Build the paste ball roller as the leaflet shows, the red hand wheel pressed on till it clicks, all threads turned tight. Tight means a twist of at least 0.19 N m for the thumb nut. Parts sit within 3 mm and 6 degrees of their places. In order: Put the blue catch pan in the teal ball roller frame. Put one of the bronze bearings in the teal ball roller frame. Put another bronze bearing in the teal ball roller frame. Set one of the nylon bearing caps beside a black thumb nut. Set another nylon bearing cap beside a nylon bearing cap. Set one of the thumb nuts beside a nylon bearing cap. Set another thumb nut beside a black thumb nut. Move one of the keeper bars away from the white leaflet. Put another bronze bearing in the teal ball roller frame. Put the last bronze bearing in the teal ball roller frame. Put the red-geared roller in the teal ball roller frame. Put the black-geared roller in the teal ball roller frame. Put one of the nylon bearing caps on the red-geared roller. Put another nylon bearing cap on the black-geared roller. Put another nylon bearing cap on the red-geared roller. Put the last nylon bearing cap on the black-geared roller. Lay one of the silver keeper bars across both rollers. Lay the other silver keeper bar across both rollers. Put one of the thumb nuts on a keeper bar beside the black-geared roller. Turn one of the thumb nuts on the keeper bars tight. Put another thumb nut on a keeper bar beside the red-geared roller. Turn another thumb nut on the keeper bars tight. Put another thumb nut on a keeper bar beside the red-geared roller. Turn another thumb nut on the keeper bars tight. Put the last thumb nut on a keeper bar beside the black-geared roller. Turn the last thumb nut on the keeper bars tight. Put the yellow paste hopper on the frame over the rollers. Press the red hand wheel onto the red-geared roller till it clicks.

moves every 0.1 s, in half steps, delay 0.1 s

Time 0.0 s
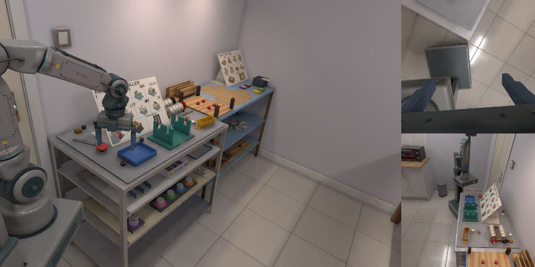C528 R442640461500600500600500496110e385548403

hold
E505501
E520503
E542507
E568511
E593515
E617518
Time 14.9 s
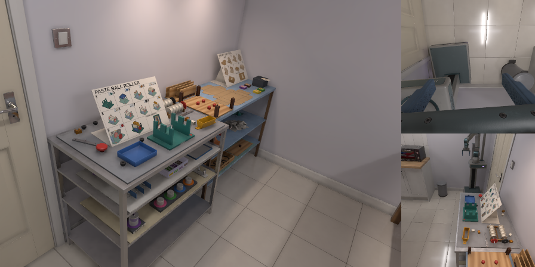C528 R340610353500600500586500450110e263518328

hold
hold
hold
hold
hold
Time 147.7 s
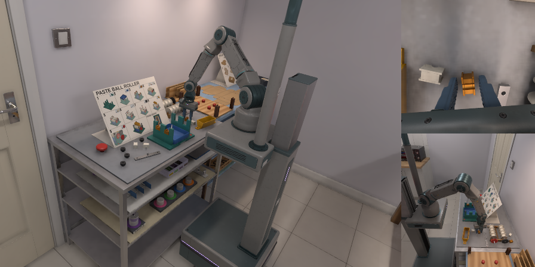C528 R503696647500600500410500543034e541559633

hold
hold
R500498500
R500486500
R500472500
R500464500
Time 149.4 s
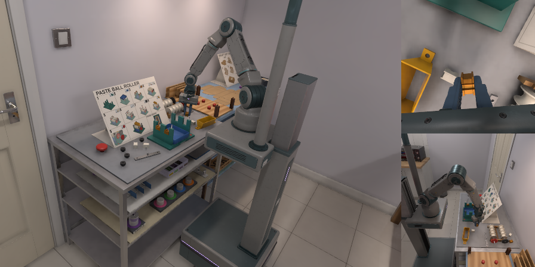C528 R503680633500600500400500508019e548546624

R497434387499416499500
R495436388499416499500
R497444398499424499500
R498460412500432500500
R498492443499448501500
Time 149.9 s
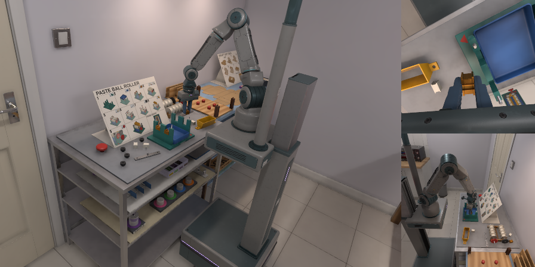C528 R502664605500600501421501439019e554534611

R496522472497464500500
R498530490497480500500
R499520499500490500500
R501510499
R500506500
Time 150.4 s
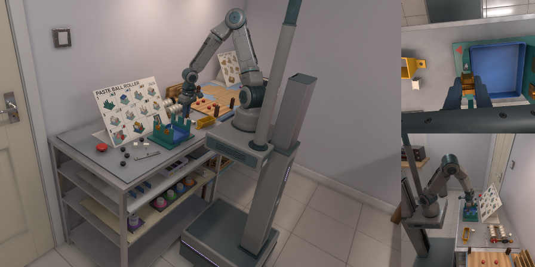C528 R501666597500600500443500418019e551536612

hold
hold
hold
R500500500
R501502501
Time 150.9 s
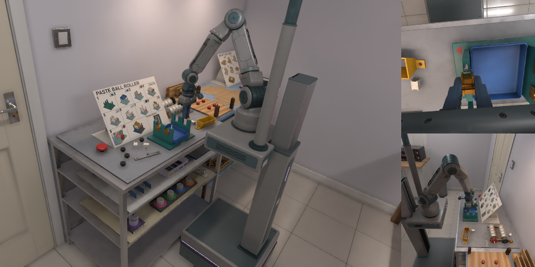C528 R501667597500600500443500418019e550536612

R501506501
R500508500
R500510500
R500512500
R500512500
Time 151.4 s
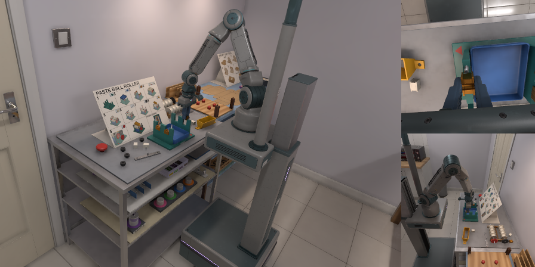C528 R502669597500600500443500418019e549537612

R500512500
R500512500
R501512499
R500510500
R500510500
